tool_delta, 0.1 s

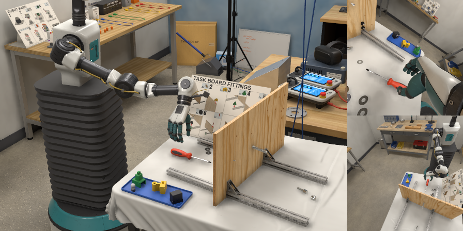R 13 997 1842, 11 99 -7, -53 0 -85, 49, tips 15 15 124, 21 79 125, 4 79 125, -12 80 122, -28 82 109. Base. Camera 1853, -1 44 90, 100 3 0

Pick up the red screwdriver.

R500501509500500501501t500500500i500500500m500499500r500500500l500500499 B500500500
